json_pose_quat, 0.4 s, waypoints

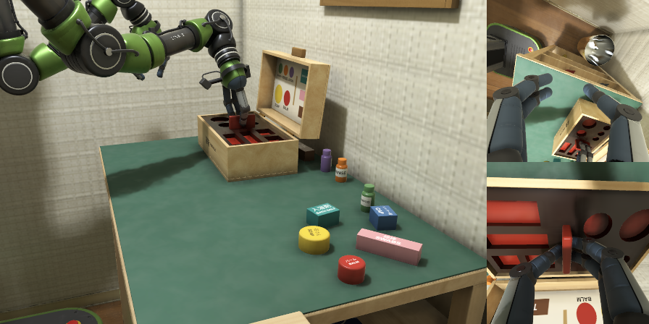R 641 -3 106, 18 4 -98, -8 100 3, 5, tips 0 -13 145, 12 10 146, -12 8 145. L 458 282 192, 0 0 -100, 96 29 0, 45, tips 0 32 145, 12 -31 146, -12 -31 146. Base. Camera 263 -1071 397, 32 88 -34, 94 -34 0
{"right": {"position": [0.641, -0.003, 0.106], "rotation": [0.093, -0.040, 0.995, 0.017], "gripper": 0.005, "thumb": [0.000, -0.013, 0.145], "index": [0.012, 0.010, 0.146], "middle": [-0.012, 0.008, 0.145]}, "left": {"position": [0.458, 0.282, 0.192], "rotation": [0.003, 0.594, 0.804, -0.001], "gripper": 0.045, "thumb": [0.000, 0.032, 0.145], "index": [0.012, -0.031, 0.146], "middle": [-0.012, -0.031, 0.146]}, "base": [0.000, 0.000, 0.000]}

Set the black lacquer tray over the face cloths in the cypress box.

{"right": {"position": [0.640, 0.031, 0.106], "rotation": [0.094, -0.031, 0.995, 0.020], "gripper": 0.000, "thumb": [0.000, 0.018, 0.127], "index": [0.012, -0.014, 0.132], "middle": [-0.012, -0.012, 0.134]}, "left": {"rotation": [0.001, 0.597, 0.802, -0.002]}}
